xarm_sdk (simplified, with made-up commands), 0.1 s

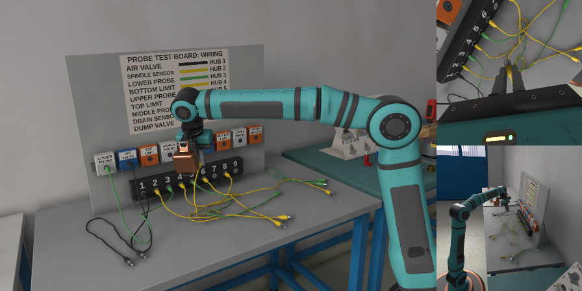R 717 190 205, 15 -33 -93, -91 -41 0, 12. Base. Camera 12 948 582, 61 -74 -30, -78 -62 -5
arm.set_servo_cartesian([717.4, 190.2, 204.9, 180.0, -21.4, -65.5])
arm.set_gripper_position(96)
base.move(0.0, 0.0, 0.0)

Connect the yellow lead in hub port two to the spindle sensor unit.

arm.set_servo_cartesian([742.4, 160.9, 206.5, 180.3, -22.0, -44.2])
arm.set_gripper_position(0)
